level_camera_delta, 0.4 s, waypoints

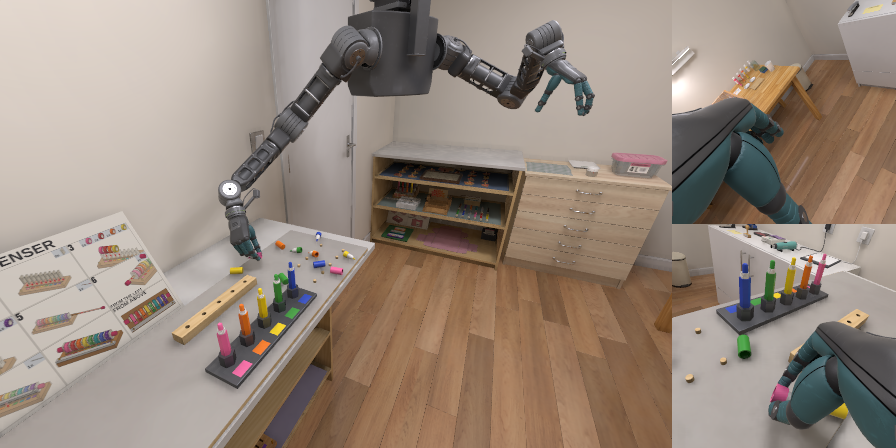R -259 508 837, 40 92 1, 4 0 -100, 7, tips 15 31 124, 16 62 125, 7 44 69, -10 40 61. L 673 92 971, 0 100 0, -56 0 83, 96, tips 15 12 123, 21 -106 124, 4 -106 125, -13 -107 122. Base. Camera 570, -1 43 90, 100 1 0

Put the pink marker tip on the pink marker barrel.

R524436487500510530493t501513496i502488496m500500497r500501496 L500500500 B500500500
